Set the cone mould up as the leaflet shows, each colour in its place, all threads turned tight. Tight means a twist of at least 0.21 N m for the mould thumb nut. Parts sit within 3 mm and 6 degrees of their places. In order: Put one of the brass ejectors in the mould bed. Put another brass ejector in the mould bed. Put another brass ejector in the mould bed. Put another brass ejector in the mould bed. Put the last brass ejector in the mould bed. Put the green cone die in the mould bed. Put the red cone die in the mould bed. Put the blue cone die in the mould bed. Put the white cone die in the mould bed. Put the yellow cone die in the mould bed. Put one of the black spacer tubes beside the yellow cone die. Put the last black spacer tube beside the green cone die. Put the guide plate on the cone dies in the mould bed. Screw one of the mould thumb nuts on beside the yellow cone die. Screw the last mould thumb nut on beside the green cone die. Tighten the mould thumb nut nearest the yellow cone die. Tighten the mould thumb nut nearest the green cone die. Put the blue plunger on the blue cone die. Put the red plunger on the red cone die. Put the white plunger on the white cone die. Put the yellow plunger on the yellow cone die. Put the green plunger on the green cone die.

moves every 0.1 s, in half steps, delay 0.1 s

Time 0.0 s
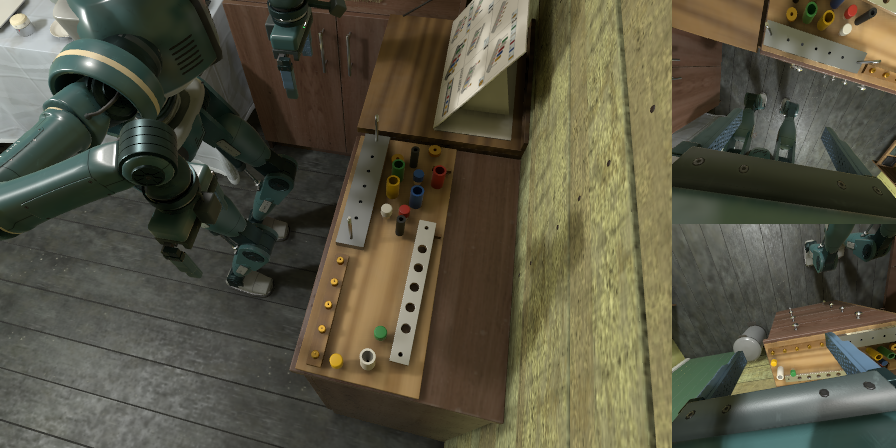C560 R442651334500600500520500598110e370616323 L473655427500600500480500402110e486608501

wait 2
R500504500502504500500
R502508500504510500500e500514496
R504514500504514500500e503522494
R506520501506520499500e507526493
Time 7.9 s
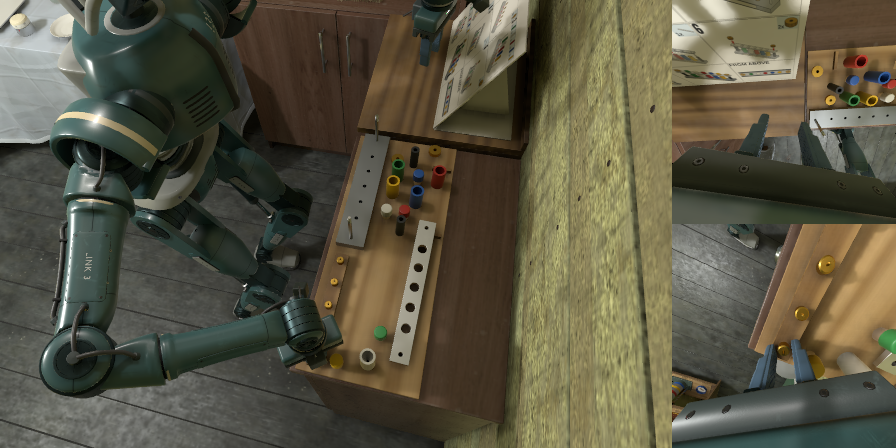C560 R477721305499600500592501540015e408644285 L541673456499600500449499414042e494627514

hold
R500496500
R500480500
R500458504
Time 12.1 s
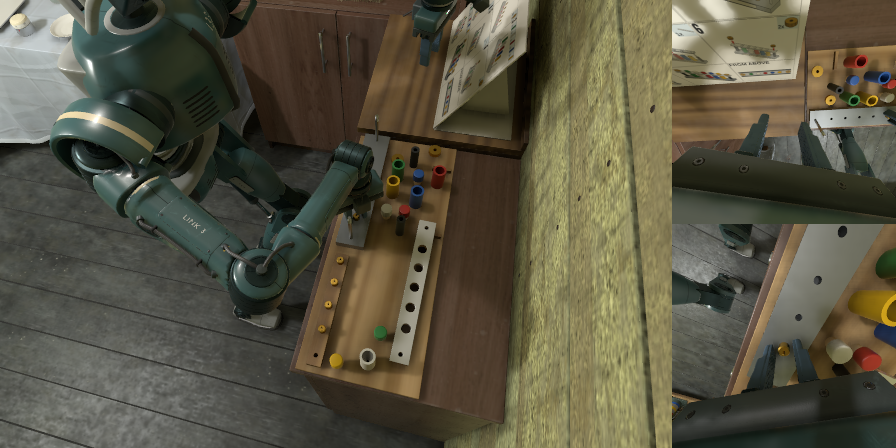C560 R498720382499600500591501541025e462654316 L541673456499600500449499414042e494627514

R500456500
R500428496500500500503
R497412492
R494408483
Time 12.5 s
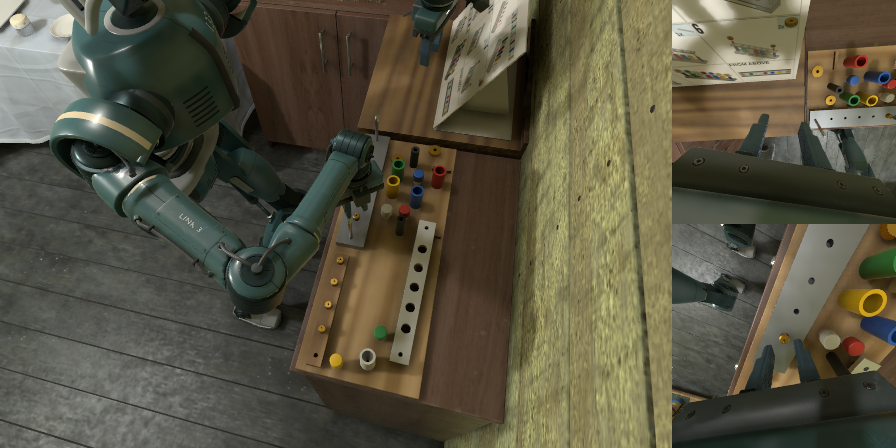C560 R498709381499600500591500541028e463650315 L541673456499600500449499414042e494627514

R490416467
R485430445
R478450424
R474474406
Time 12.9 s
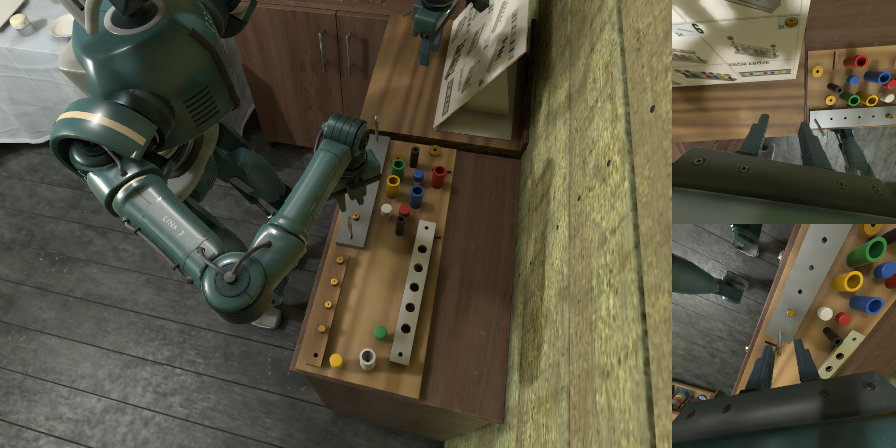C560 R495692370500600500591500541028e455640305 L541673456499600500449499414042e494627514

R471494397
R469510393
R469524395
R471534397
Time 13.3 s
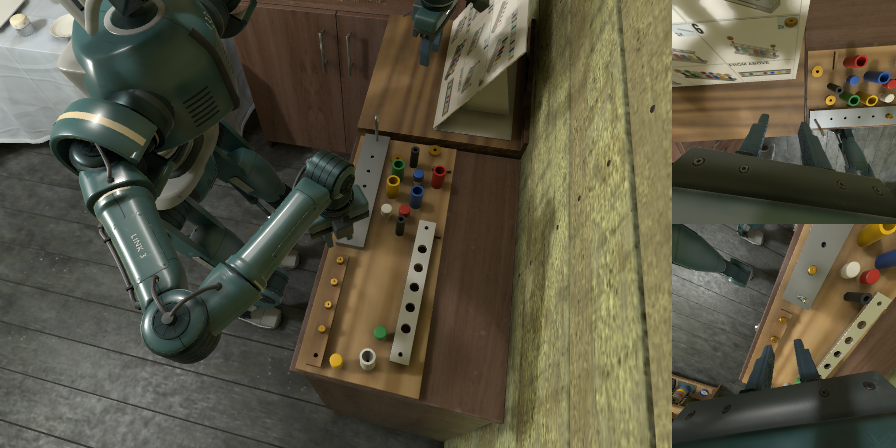C560 R488693348499600500591500541028e437640293 L541673456499600500449499414042e494627514

R471542397
R472548401e416500470
R474554404e427498479
R478554418
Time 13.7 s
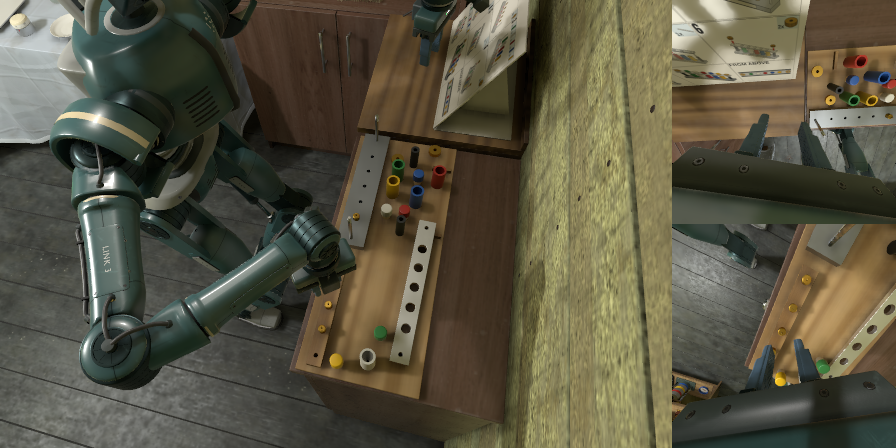C560 R483703327499600501591500541028e420641286 L541673456499600500449499414042e494627514

R482552436
R489548459
R496538482
R500524496
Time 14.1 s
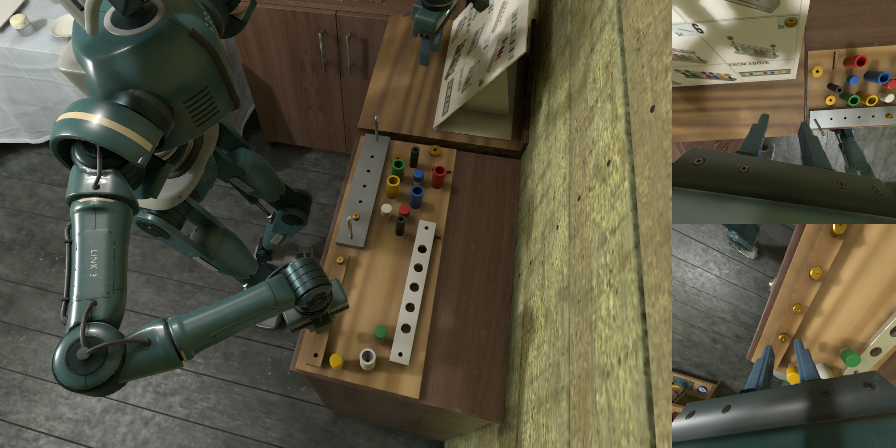C560 R480713317499600500591501541028e414642285 L541673456499600500449499414042e494627514

R500510502
hold
R500500500
hold
R500510500
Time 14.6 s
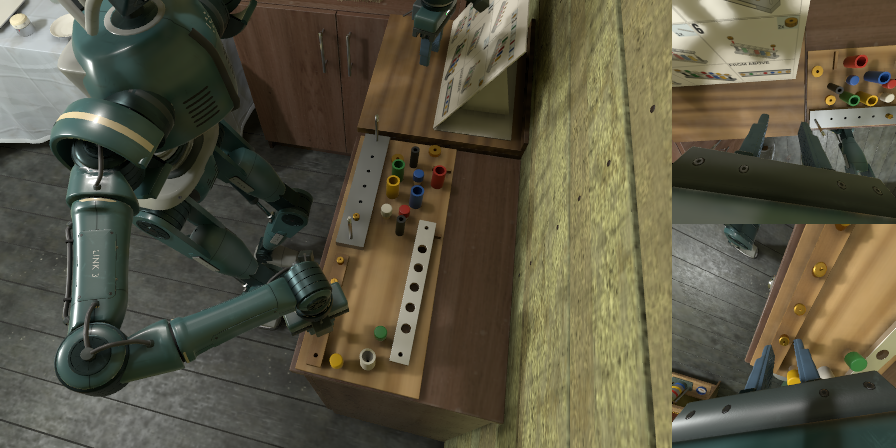C560 R480714317499600500591501541028e414643285 L541673456499600500449499414042e494627514

R500530502
R500538502
R500530500
R502516500
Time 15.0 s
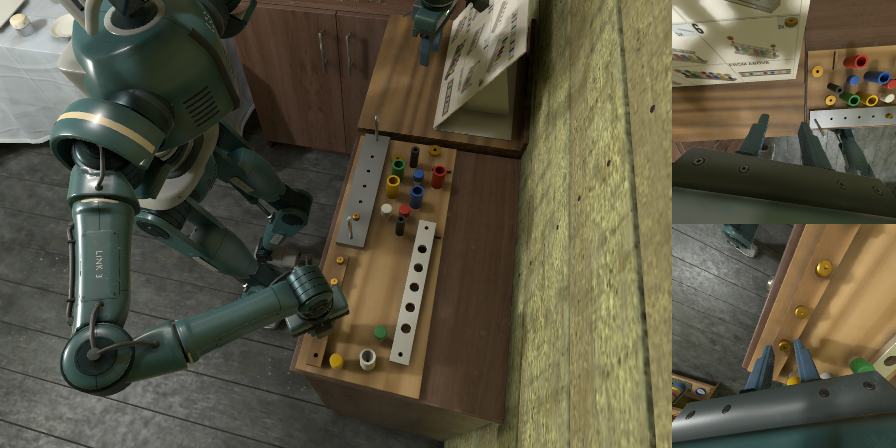C560 R480720317499600500591501541028e415645286 L541673456499600500449499414042e494627514

hold
hold
R500500500500500500472
hold
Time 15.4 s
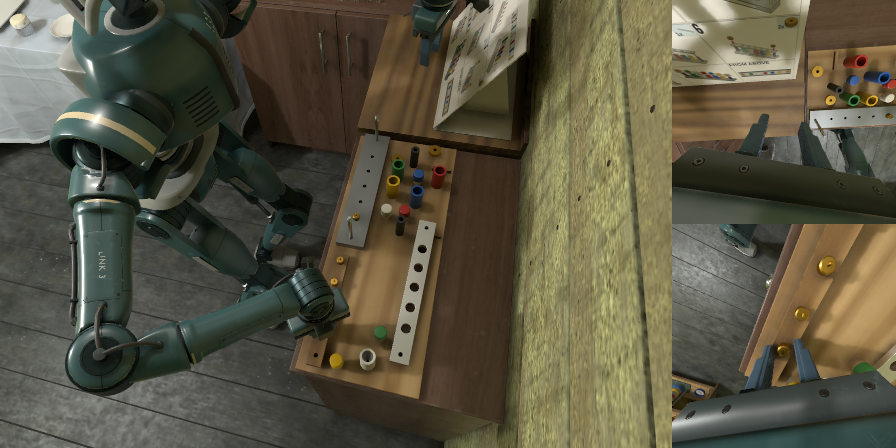C560 R480721317499600500591501541028e415645286 L541673456499600500449499414042e494627514

hold
hold
hold
hold
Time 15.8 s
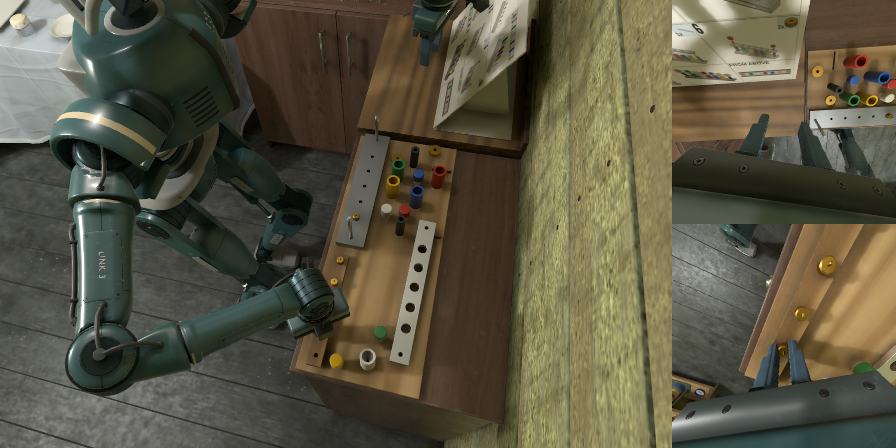C560 R480721317499600500591501541014e415645286 L541673456499600500449499414042e494627514

R500496500
R500476500
R500452504
R508434531
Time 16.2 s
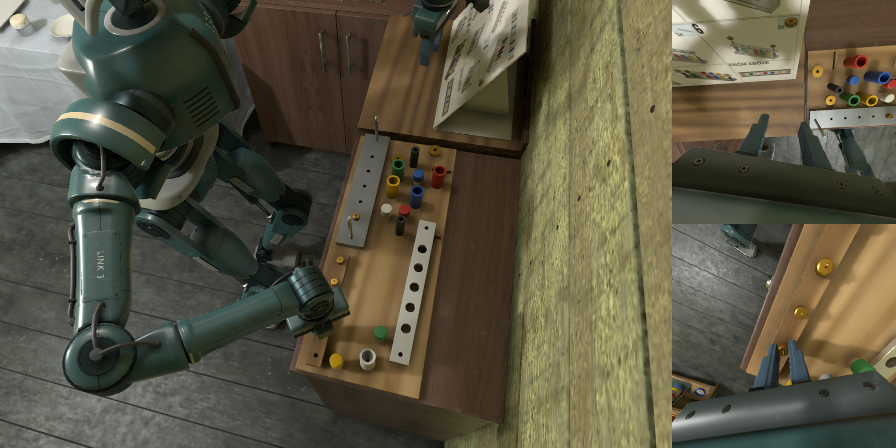C560 R480718317499600500591501541014e415645286 L541673456499600500449499414042e494627514

R518424560
R524426584500500500500
R523434592e566484516
R526442596
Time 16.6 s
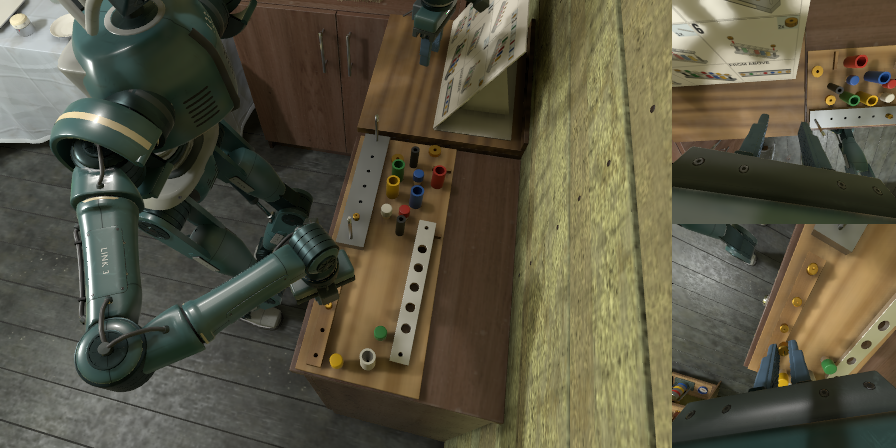C560 R484703331500600500591500541014e421642287 L541673456499600500449499414042e494627514

R526448598
R527458601
R529464605
R529474605
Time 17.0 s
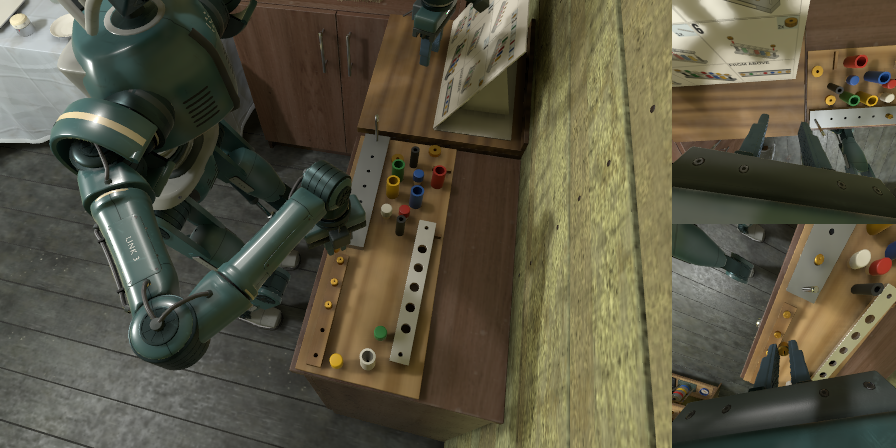C560 R489692352499600500591501541014e438640293 L541673456499600500449499414042e494627514

R529484607
R529506607
R529528605
R525556592
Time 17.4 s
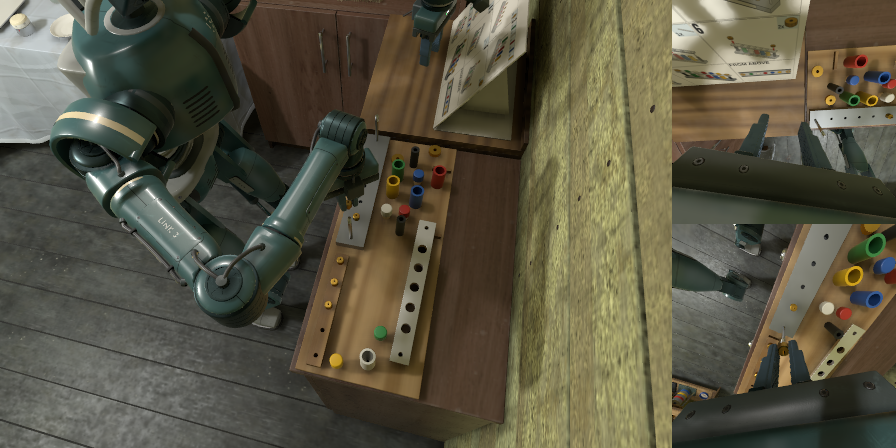C560 R496692377499600500591501541014e461641311 L541673456499600500449499414042e494627514

R522576578
R518588562
R514590549
R507568525
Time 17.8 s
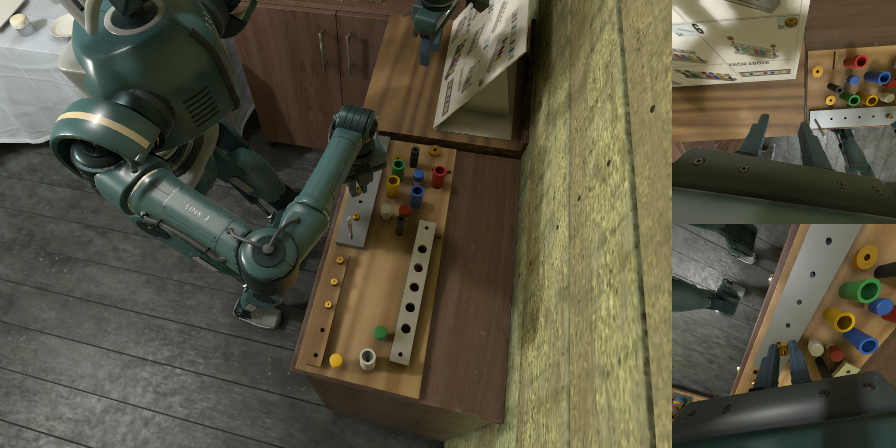C560 R500709392499600500591501541014e468650324 L541673456499600500449499414042e494627514

R503544508
R500520500
R500506498
hold
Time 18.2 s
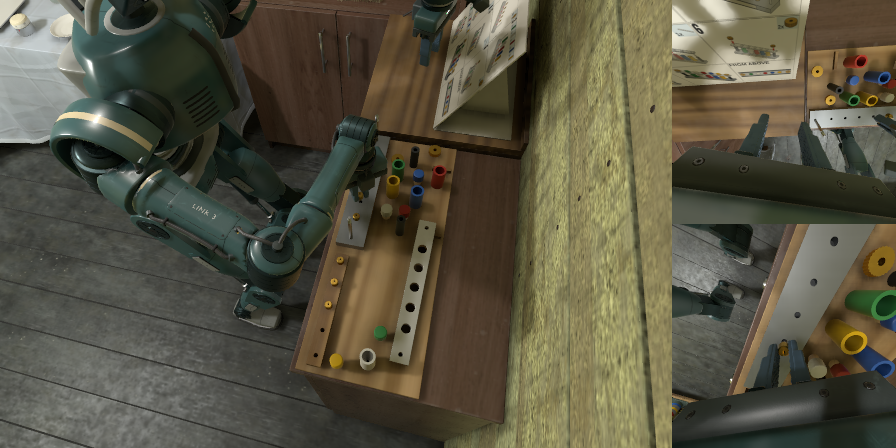C560 R500715393499600500591500541014e468653325 L541673456499600500449499414042e494627514

hold
R500512500
R500524500
R500526500
R500518500
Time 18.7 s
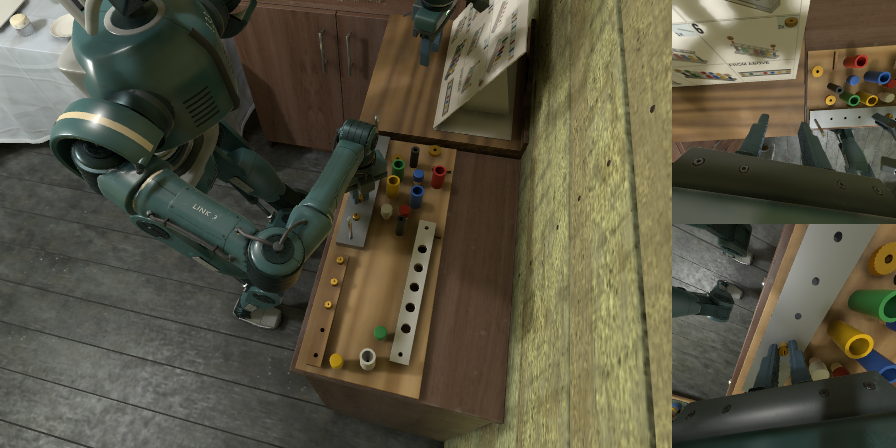C560 R501718393499600500591501541014e468654325 L541673456499600500449499414042e494627514

R500508500
hold
hold
R500500500500500500510
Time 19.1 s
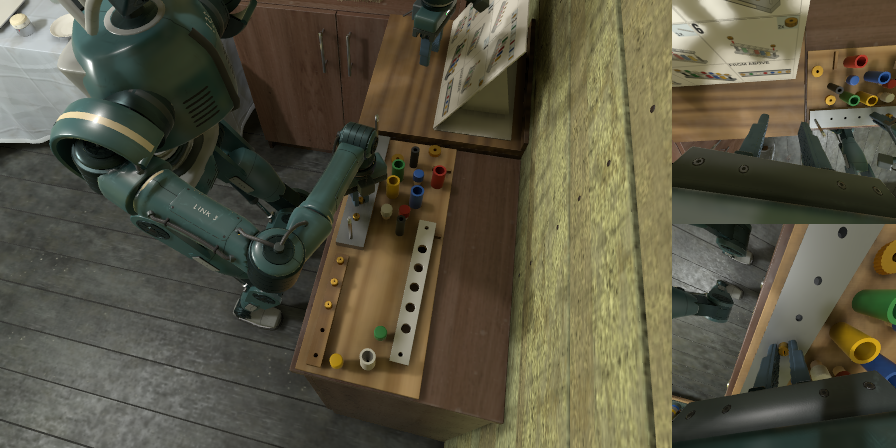C560 R501720393499600500591500541014e468655326 L541673456499600500449499414042e494627514

hold
hold
hold
R500486500
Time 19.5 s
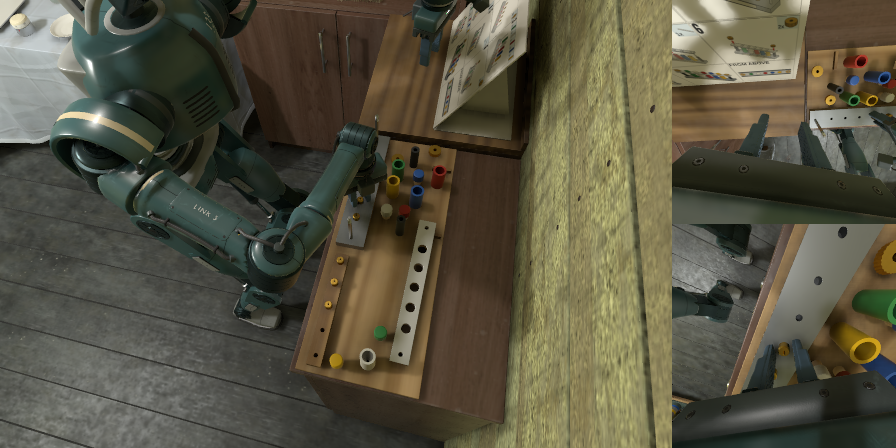C560 R501720393499600500591500541024e468655326 L541673456499600500449499414042e494627514

R500462500
R497438490500500500504
R493422473
R486418451e482448454
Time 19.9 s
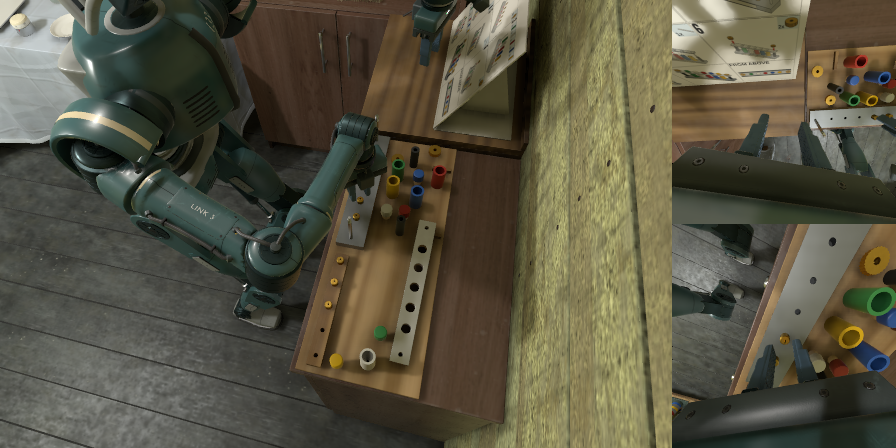C560 R500709390500600500591500541028e467649322 L541673456499600500449499414042e494627514

R481420432e466450436
R475434414
R472452401
R471476395
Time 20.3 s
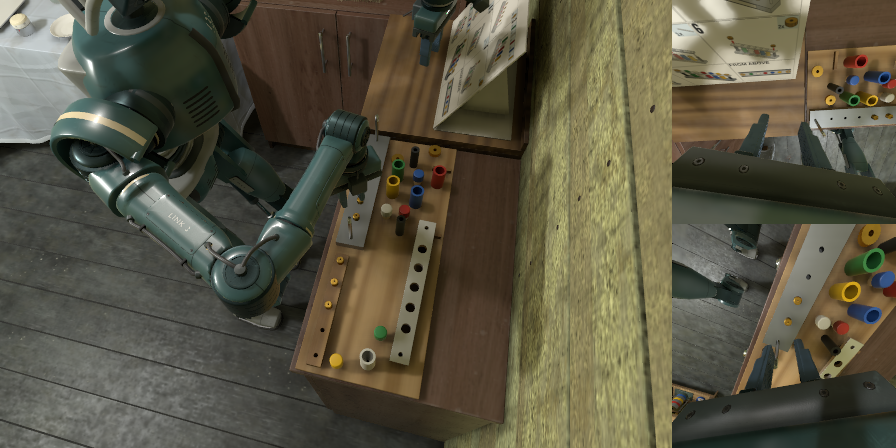C560 R496695376500600500591500541028e461642312 L541673456499600500449499414042e494627514

R471500393
R469518395
R471532395
R473544397
